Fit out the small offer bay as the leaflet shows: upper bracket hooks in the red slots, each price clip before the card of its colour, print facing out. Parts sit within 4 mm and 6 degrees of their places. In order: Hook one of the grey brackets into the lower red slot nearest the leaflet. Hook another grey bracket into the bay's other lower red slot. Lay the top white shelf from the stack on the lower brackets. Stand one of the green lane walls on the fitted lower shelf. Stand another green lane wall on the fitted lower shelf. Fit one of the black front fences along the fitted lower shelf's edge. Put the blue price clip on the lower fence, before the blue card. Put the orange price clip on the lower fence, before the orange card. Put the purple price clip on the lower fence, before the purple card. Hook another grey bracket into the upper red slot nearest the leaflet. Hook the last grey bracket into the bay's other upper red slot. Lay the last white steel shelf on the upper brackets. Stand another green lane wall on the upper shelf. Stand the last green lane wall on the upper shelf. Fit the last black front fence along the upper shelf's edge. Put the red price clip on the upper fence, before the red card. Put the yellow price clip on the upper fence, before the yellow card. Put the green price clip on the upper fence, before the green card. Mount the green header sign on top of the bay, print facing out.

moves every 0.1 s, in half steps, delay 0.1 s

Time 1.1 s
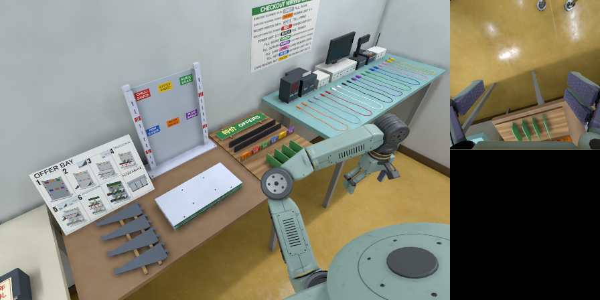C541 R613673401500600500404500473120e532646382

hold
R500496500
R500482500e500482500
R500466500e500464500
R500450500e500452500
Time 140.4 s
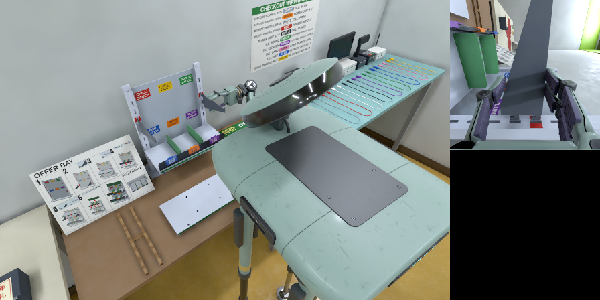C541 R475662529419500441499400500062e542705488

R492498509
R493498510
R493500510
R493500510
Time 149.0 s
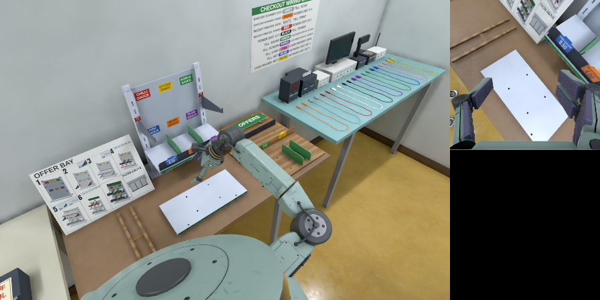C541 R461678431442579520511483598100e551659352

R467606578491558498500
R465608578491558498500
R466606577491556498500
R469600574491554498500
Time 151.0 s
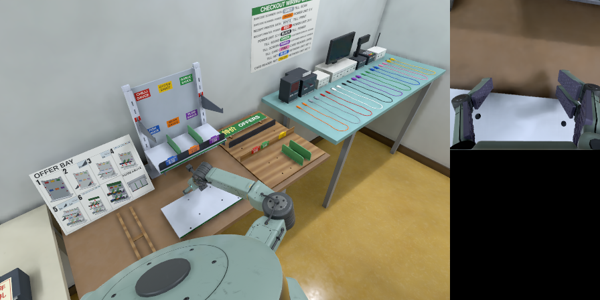C541 R451735458469584544575493566100e535665370

R545508438
R547510435
R547512435
R546510437
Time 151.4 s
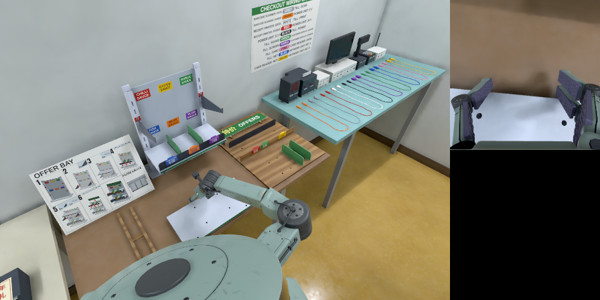C541 R460735446469584544575493566100e545663361

R545510438
R540502447e533484451
R525474469e519472466
R512442487e506460478
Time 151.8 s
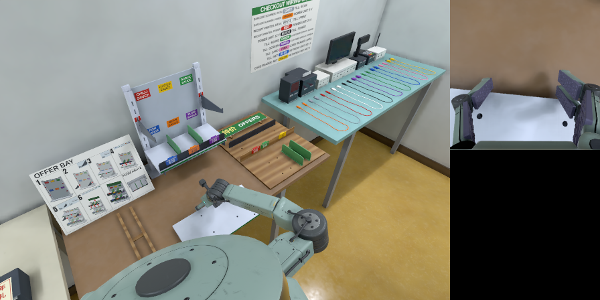C541 R468735435469584544575494566100e553661350

R509420487
R514430478
R515458481
R505484491
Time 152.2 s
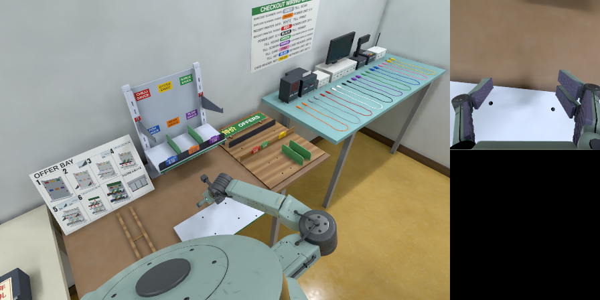C541 R471722431470585543575494565100e555653344

hold
hold
R502502467495488506460
R507502429489474512460
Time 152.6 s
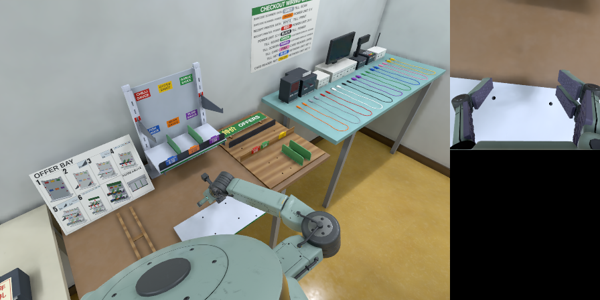C541 R471720430469585543575494566100e555651343

R513502393487462518460
R513502375484452521460
R514504362480448522460
R517504365477450522460
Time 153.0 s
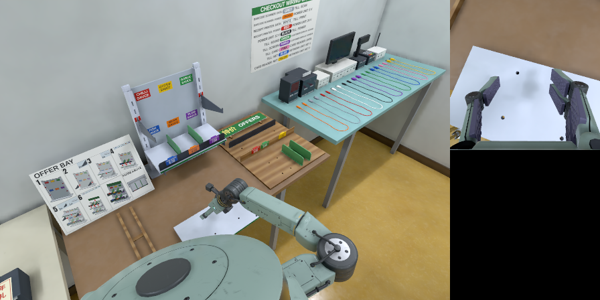C541 R474720411452584526557507582077e564661328

R526506370472456526465
R535504381466462526500
R547506397458470526500
R559508410450478525500
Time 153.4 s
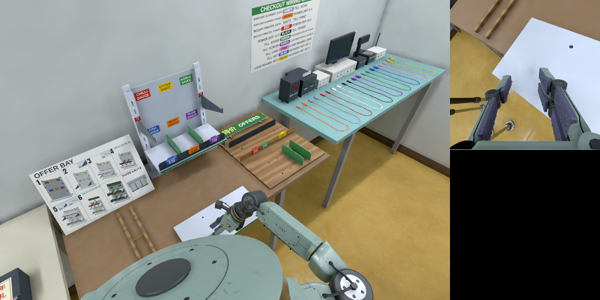C541 R479721385435576495528529591040e569675313

R571510430443490524500
R582510442436498523500
R585512456433508523500
R582514472435516522500
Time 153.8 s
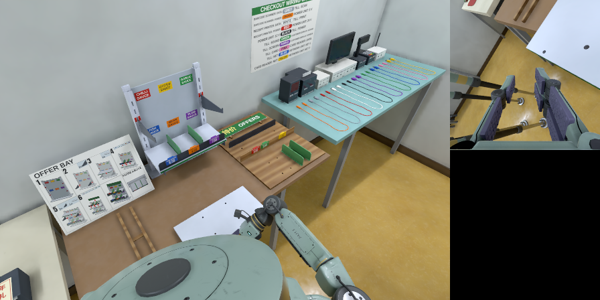C541 R492723370425556465512565575033e569682306

R571518486442524523500
R564520501447532523500
R549524517456544522500
R536524529464552519500
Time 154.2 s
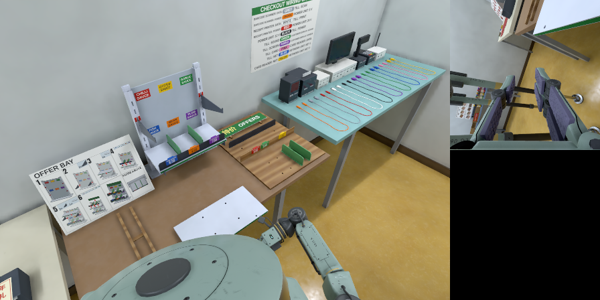C541 R507726366411526462508591541033e568688302

R524526543473560518500
R517528553477566517500e486538431
R513532557478570515500e482536422
R512530559480572514500e476536416
